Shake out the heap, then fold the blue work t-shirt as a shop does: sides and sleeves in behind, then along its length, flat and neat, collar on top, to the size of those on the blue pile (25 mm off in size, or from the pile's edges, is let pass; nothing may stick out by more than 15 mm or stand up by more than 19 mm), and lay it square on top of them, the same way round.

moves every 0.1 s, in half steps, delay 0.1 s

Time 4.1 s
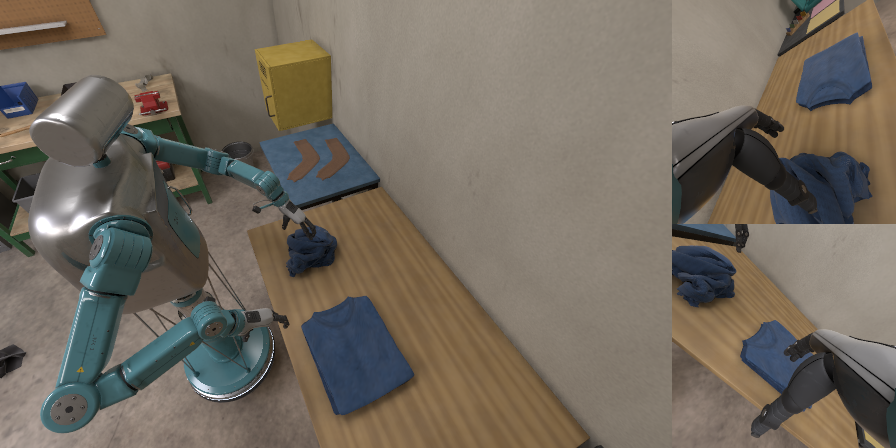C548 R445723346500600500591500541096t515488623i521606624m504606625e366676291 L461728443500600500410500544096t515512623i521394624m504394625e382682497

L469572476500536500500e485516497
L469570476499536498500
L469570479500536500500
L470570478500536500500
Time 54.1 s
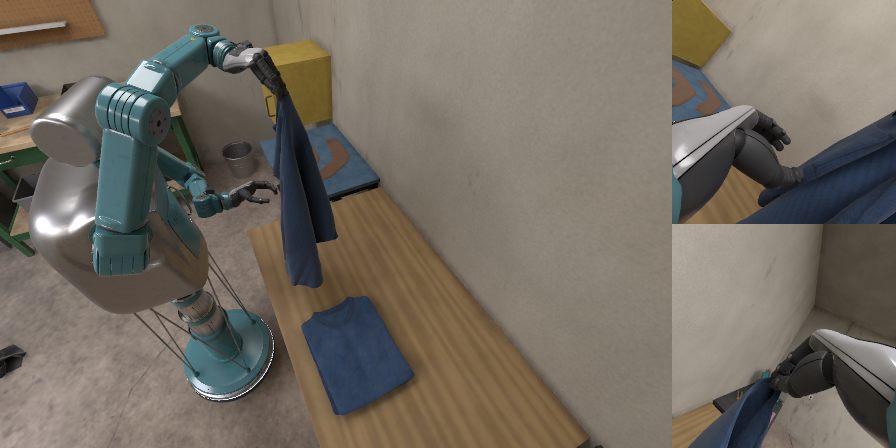C548 R469581424561572467548433443000t516540625i522549625m505545624e408572385 L442682448594500465465500406040t515480625i521426626m504426626e351701498

hold
hold
hold
hold
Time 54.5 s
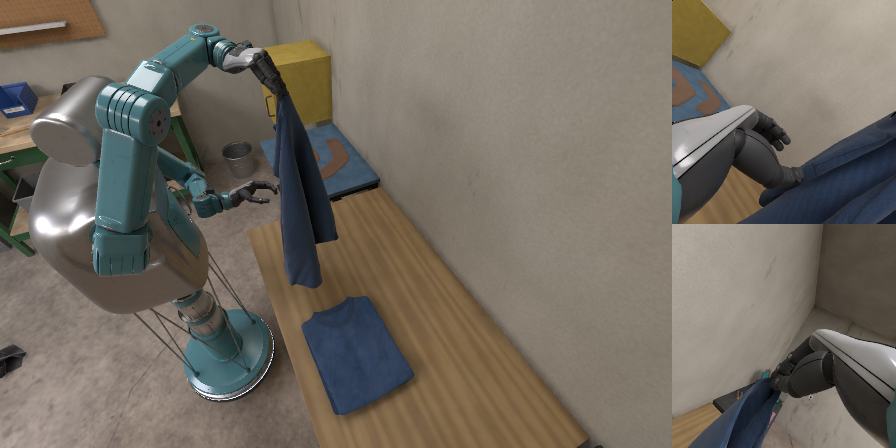C548 R469581424561572467548433443000t516540625i522549625m505545624e408572385 L442682448594500465465500406040t515480625i521426626m504426626e351701498

hold
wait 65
L507496500504504505500
L514490502507510512500
L517488502507514515500
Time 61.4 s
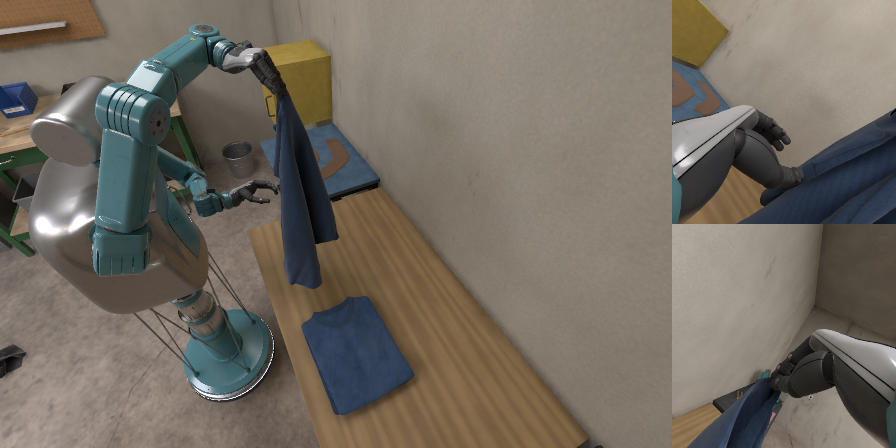C548 R469581424561572467548433443000t516540625i522549625m505545624e408572385 L443681448593503463463500407040t515480625i521426626m504426626e351700498

L517488502507514515500
L518488501508512517500
L516488501507512515500
L510492500505508509500
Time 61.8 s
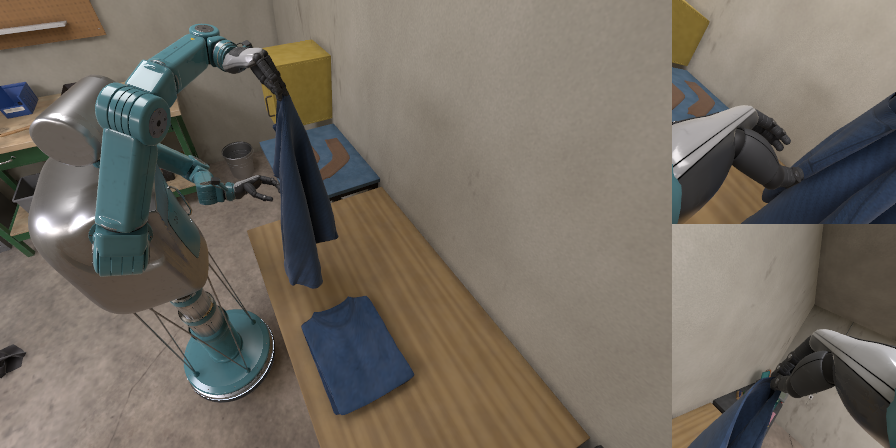C548 R469581424561572467548433443000t516540625i522549625m505545624e408572385 L447679448587517454454500411040t515480625i521426626m504426626e357695504

hold
hold
hold
hold
